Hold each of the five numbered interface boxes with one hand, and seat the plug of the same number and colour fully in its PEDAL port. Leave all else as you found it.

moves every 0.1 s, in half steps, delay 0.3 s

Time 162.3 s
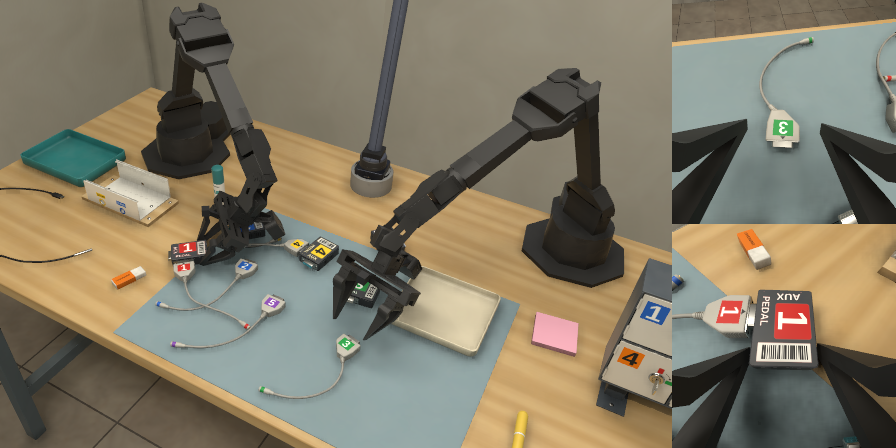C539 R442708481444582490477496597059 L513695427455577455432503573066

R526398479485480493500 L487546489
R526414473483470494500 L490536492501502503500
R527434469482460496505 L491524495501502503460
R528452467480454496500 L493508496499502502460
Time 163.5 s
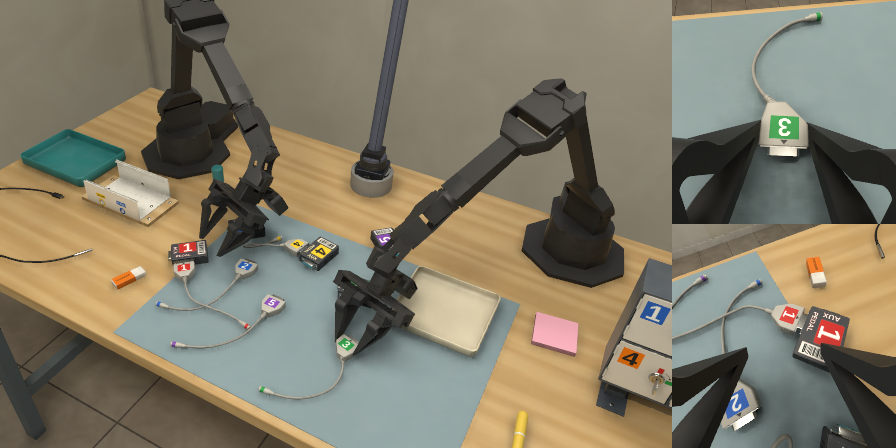C539 R448698475453580462441503580066 L512706425455578456433503574039

R509466478487476496500 L490408492492502510500
R514466469484464497500 L490384497489508515500
R518466464482458496500 L491368503482514522500
R521468463482452496500 L494378511479522527500
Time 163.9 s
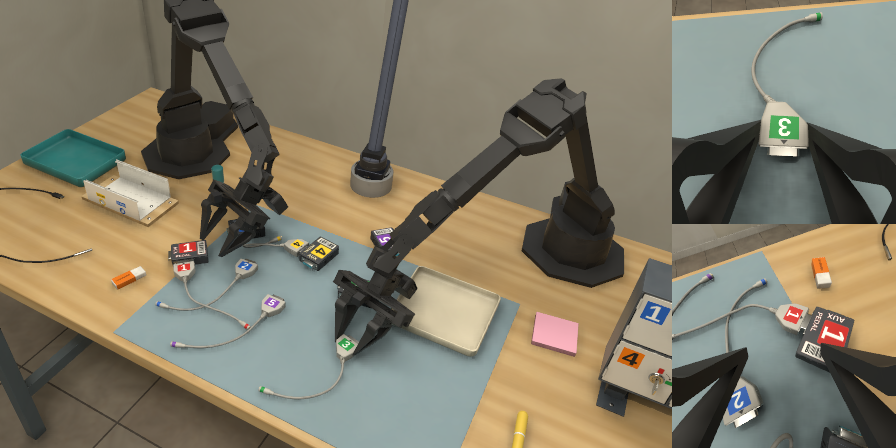C539 R449698474454580460438504579066 L512706425455578456433503574039

R523468461482450498500 L498400520478532529500
R525466462482448498500 L496418526480540529500
R525464462482448498500 L493434527481546525500
R525464462484448497500 L493468527487548519500
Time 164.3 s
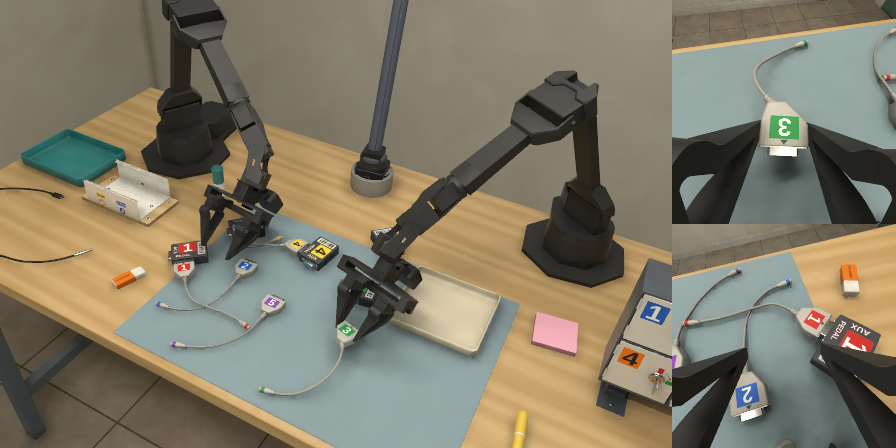C539 R451698470464577448423507564066 L512696426449573455437504578039

R525466462484448497500 L491496527492550510500
R524480466488448498500 L486500523496552505500
R525492468491448501500 L479490512497552503500
R526490464491448501500 L475492511497556497500
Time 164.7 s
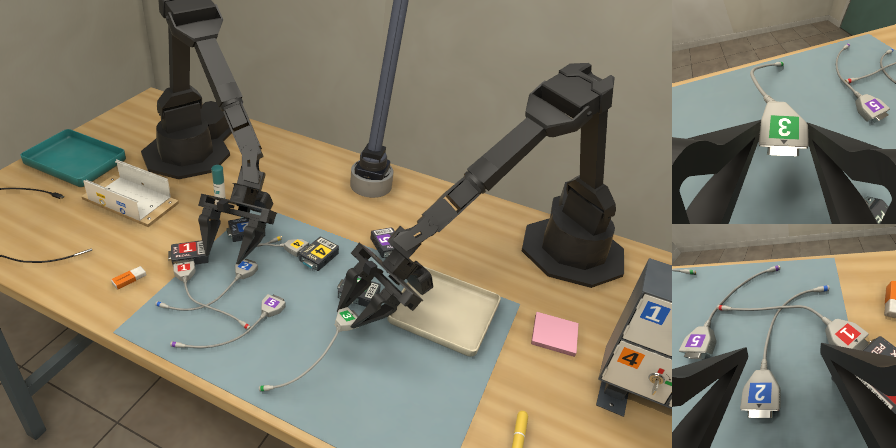C539 R454698465479574436409509540066 L511691430433564463455505589039

R530488461491448501500 L476490509496556494500
R528490461492450499500 L477492507499554491500
R528490461492450499500 L477494505498552487500
R528488461492448499500 L476500503499548483500
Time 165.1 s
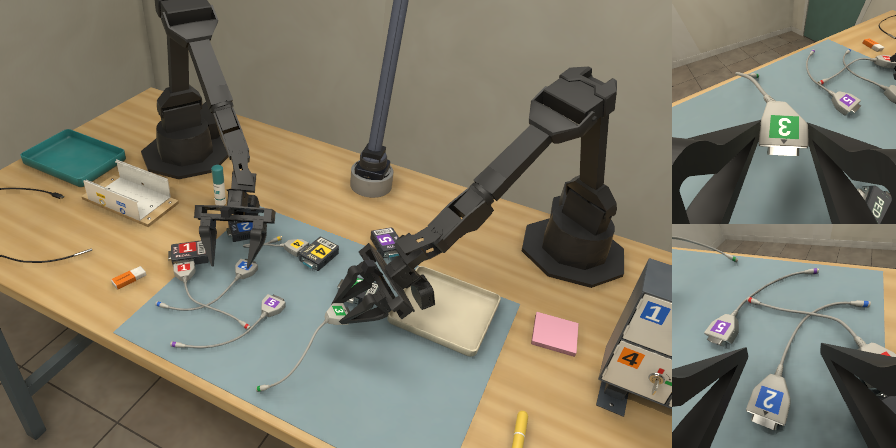C539 R458698460498571430401509513066 L509692433424562482481505598039

R528488461493448502500 L474504502499548479500
R528488461493448502500 L473508504499546477500
R528488461493448502500 L473512504497544476500
R528484459494448500500 L474516502497538478500
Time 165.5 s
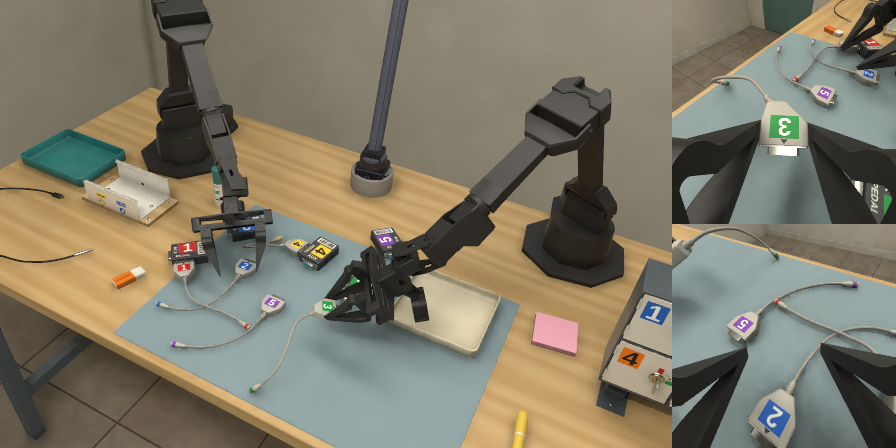C539 R463697455517569429402509485066 L506693435426567504509504600039

R528482461494448500500 L475520498495532482500
R526484460495448503500 L475524498
R525486462495448503500 L477528499497512497500
R525486462495450503500 L483536501498506499500
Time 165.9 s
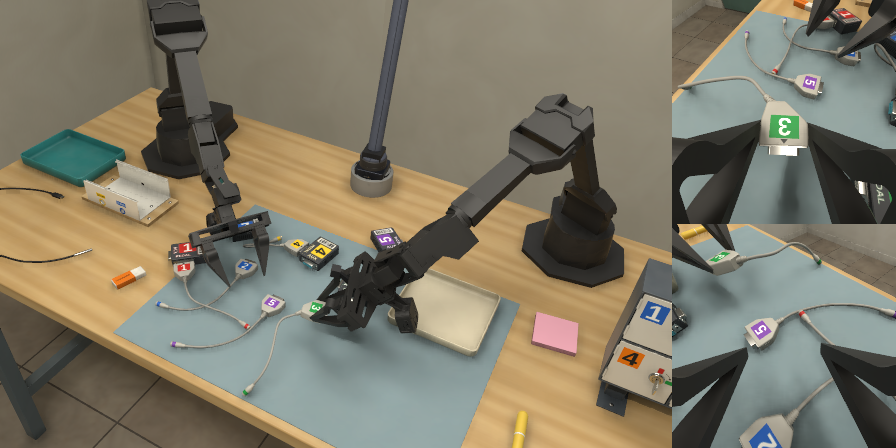C539 R467697450535568435409507458066 L503697436439577520532501595039

R526486464497450503500 L488542504500504500500
R527484463496448505500 L489534503
R527484463496448505500 L487520500499500504511
R525482462498450506500 L487504500
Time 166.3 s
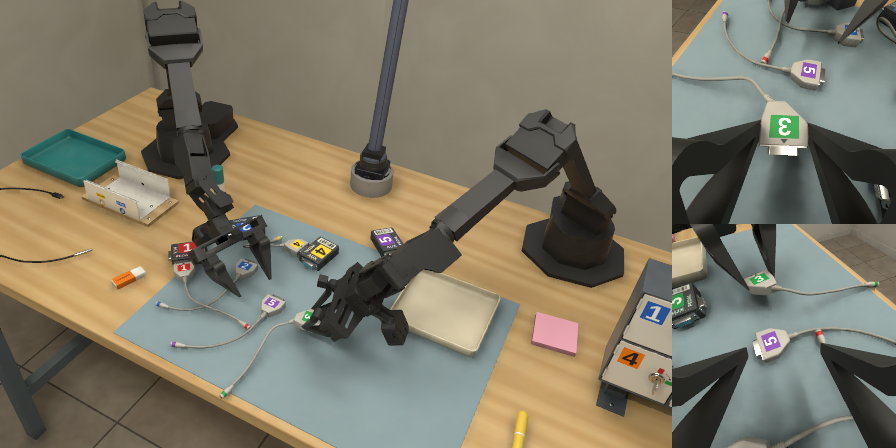C539 R471696445551567447425506435066 L501704437446580525541499591039

R522482465498454506500 L490500499
R516482470498462506500 L492498499
R510482476499472504500
hold
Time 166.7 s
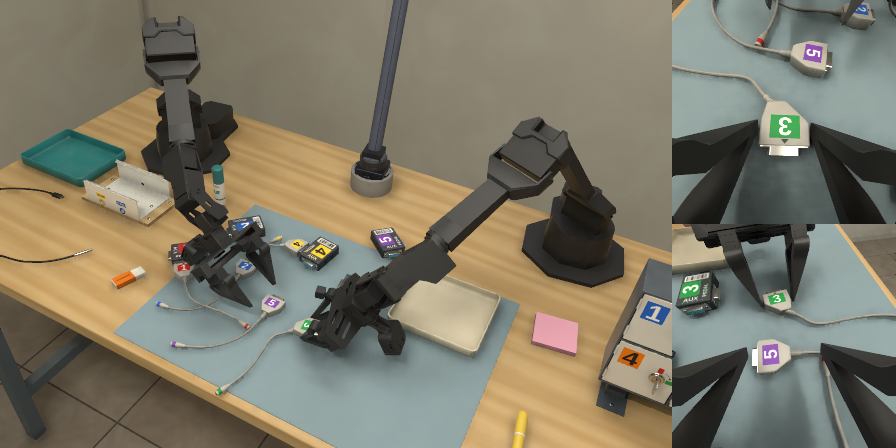C539 R476696440562569462445503416066 L500709437447581526542499591049

R502484488497492501500
hold
R501484492496498499500
hold
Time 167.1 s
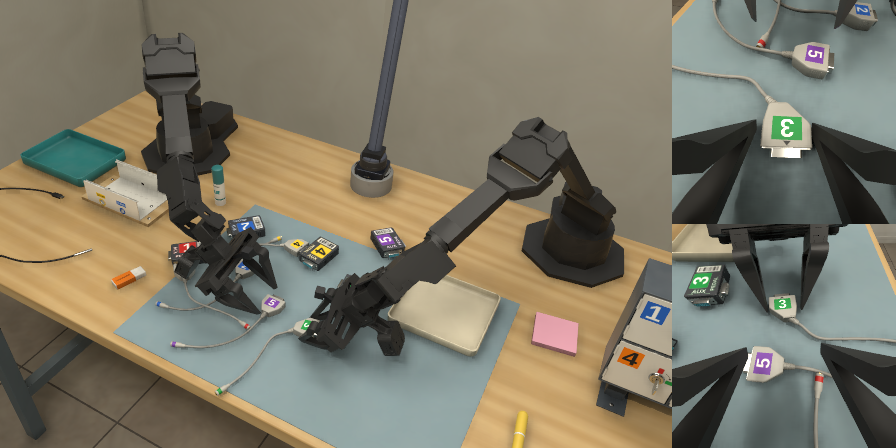C539 R478695437566571474461503408066 L500709437446580525541499591050

hold
R528478484 L501454496497500503500
R556472476497498497500 L509414492496500505500
R586466469 L528386499494500504500
R599468467 L546368509492500506500
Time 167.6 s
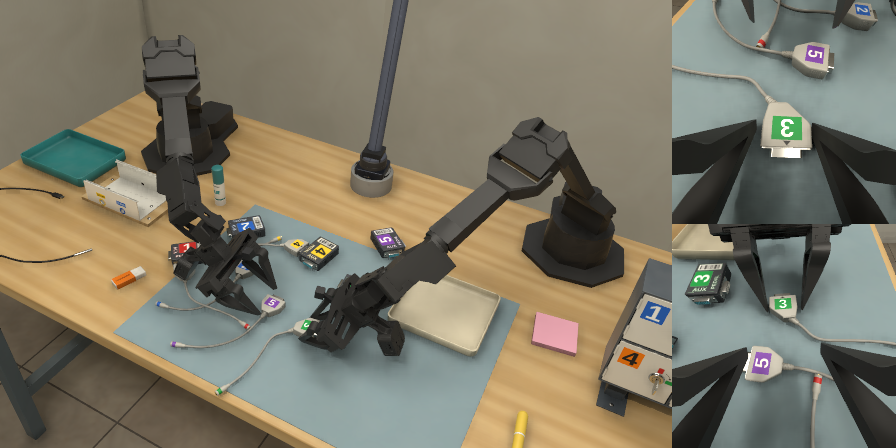C539 R478695437566571475463502407066 L500709437446580525541499591050

R593478467 L566374530488502504500
R576490472496496499500 L586396553487504502516
R553498479 L602416573487504500500
R535498484495498496500 L605430585488504498500
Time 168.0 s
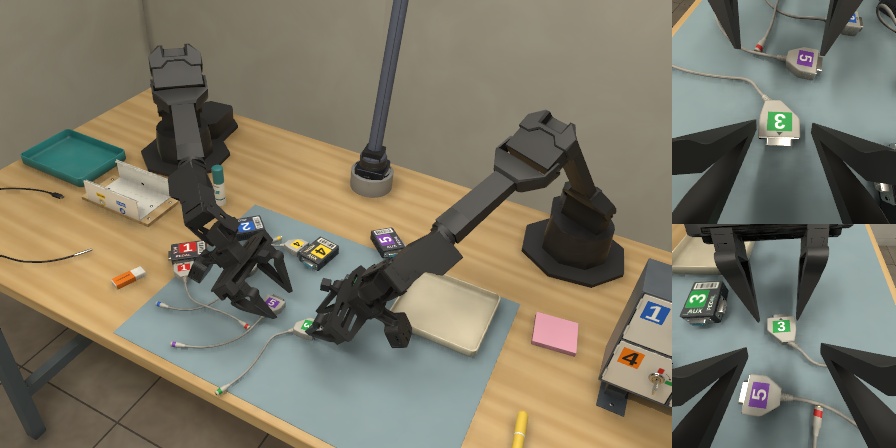C539 R487693433566571475462503407066 L504703438448581525542498591050

L595446582490504499500
L578466572492504499500
R509482492 L550496552496504499500
L527518534498502499500
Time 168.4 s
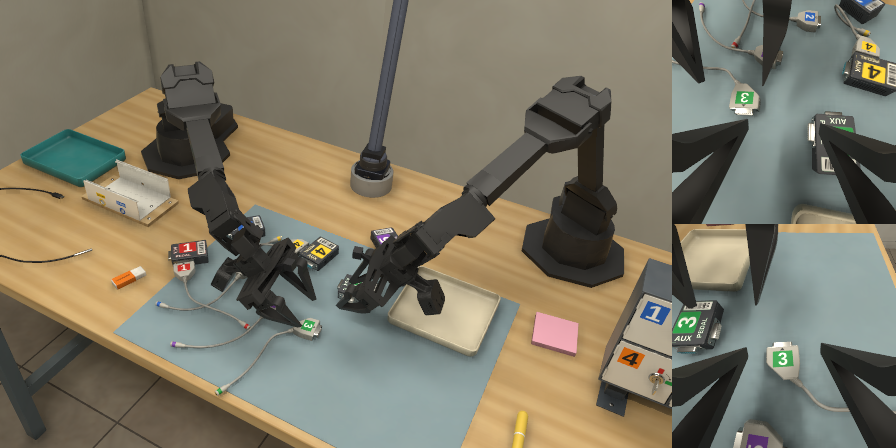C539 R496694430567571476464503407066 L519695447452584523543500590066

L508516520500502500500
hold
hold
hold
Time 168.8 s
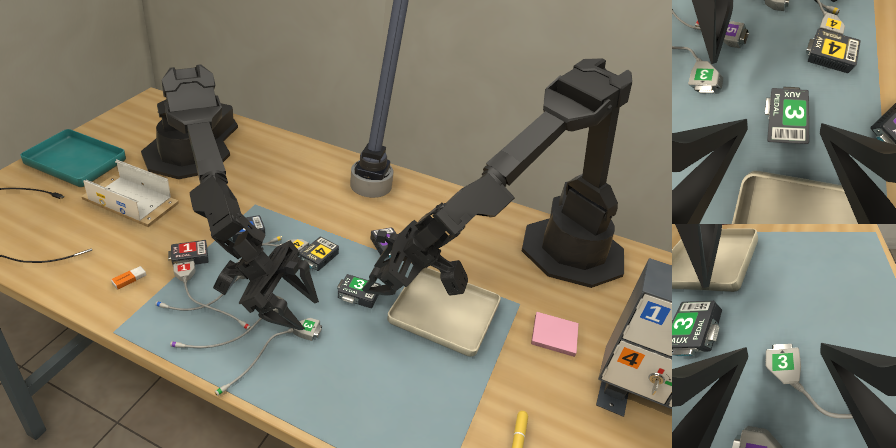C539 R497695430567570476464503407066 L529696457456587524545499589066

R509504499496498499492 L497512501
R510524501497498501500 L497530503499500504500
R514538502497498501500 L496548505
R515538501497498501500 L496552505
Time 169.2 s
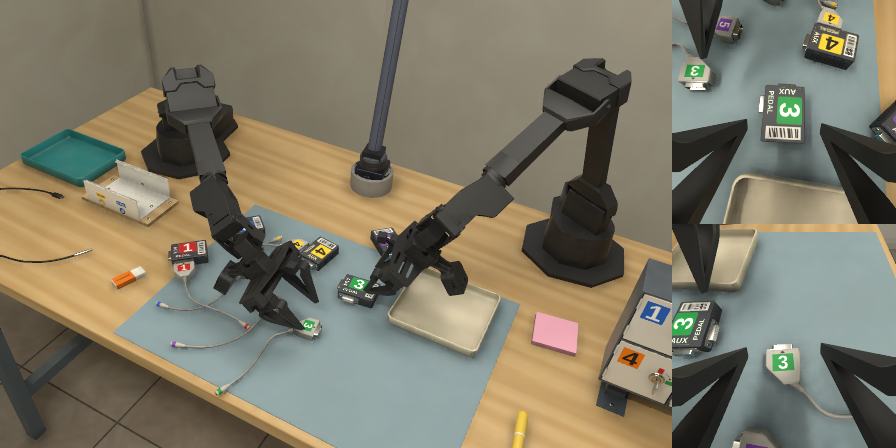C539 R497695430567570476464503407066 L530697458456587524545499589066

R516526497496498499500 L496544505
R515512492 L496532505
R511498491495500496500 L497518503
L497508503501500503500
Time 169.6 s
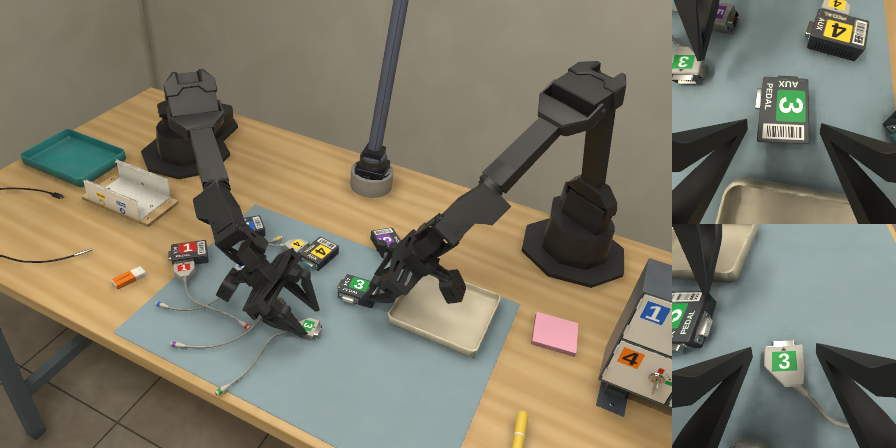C539 R498701430567571477465502406058 L529703458455586524546499589066

hold
R507482492494500498460 L497500501499500502460
R506484494496500499460 L498498499499500502460
R506484494496500499460 L496500499499500502460
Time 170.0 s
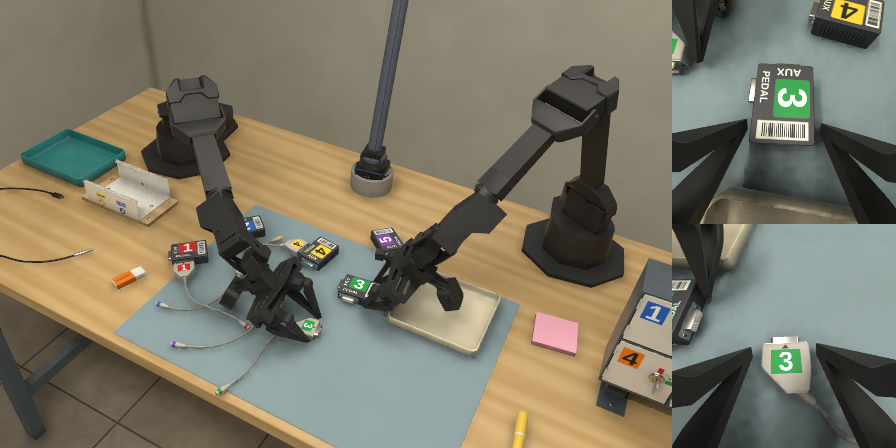C539 R499705430567571477465502406058 L529708459455586524546499589066

R506482494494500498460 L496498499499500502460
R506482494494500498490 L496498499499498502490
R506482494494500498490 L496498499500498500490
R506482496496500499490 L496498499500498500490
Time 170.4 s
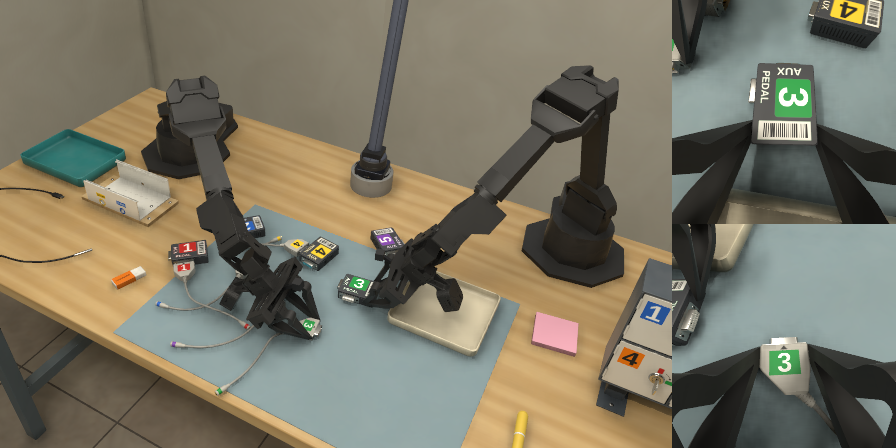C539 R499705430567571477465502406039 L529708459455586524546499589050

hold
hold
hold
hold
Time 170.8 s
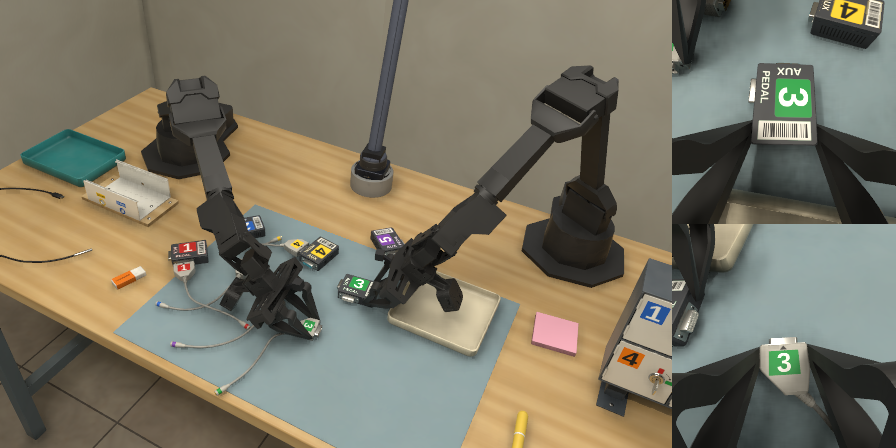C539 R499705430567571476465501406039 L529708459455586524546499589049

R508434494492500498500 L492452499496500505500
R511388493489498496500 L490408499495502509500
R511356506487494496500 L489380503494506511500
R510332520486490498500 L485364508491510514500
R507328549487486500500 L482384523491522514500
R504350583491482503500 L482410542493532515500
R502372614494478504500 L482440555496542511500
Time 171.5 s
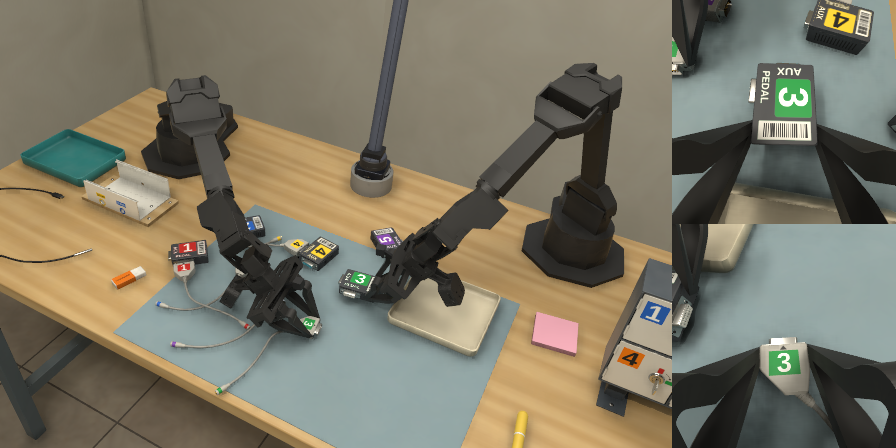C539 R499703431566572478466503406039 L529703460456586525546498589049

R501386633496474507500 L483462564499548510500
R499396639498472508500 L486466567499550508500
R498406640498470508500 L487468572499552508500
R498416642498470506500 L489472572499550508500
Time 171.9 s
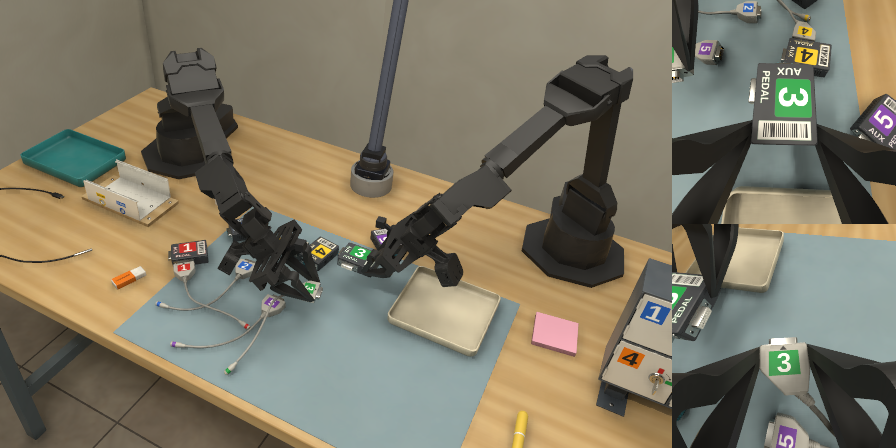C539 R499689440566574483473502404039 L528694465457585529558501581049

R497422644497470503500 L490474570499552510500
R499428645496470501500 L490476568499552510500
R501434645494470498500 L488476570499552510500
R502444642495470496500 L484474568499552508500
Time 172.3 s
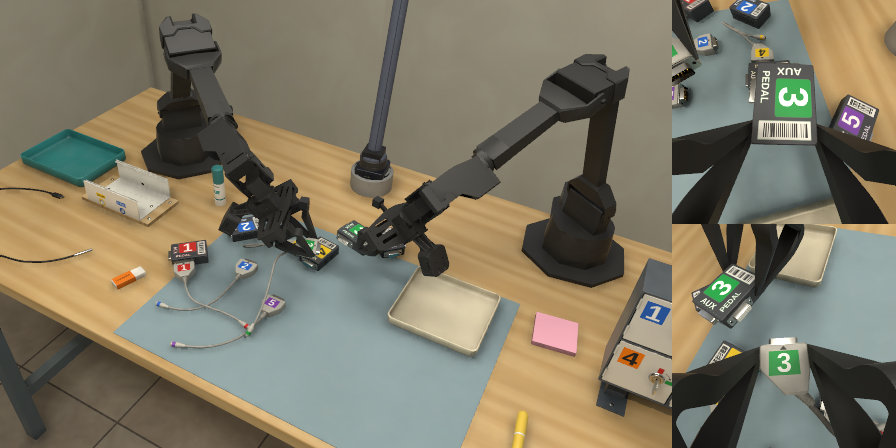C539 R499682462562578496488504401039 L528690475464584540578503563049

R503452633494472494500 L481472570499550508500
R509460613494478492500 L478470568501550509500
R518468586494484492500 L474470565501548511500
R527484553497492495500 L476474555501540509500
